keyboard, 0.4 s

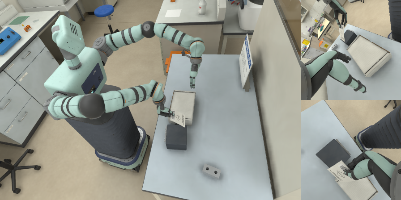R -11 783 503, 74 66 -10, -66 75 7, 0, tips 13 33 104, 17 41 105, 3 42 105. L 134 786 737, 7 99 14, 24 -15 96, 81, tips 13 8 104, 18 -87 105, 3 -87 105. Base. Camera 1762, -12 78 61, 99 16 0

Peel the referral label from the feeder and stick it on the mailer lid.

R> d36 f4 w87 e3 thumb -1 1 0 L> w1
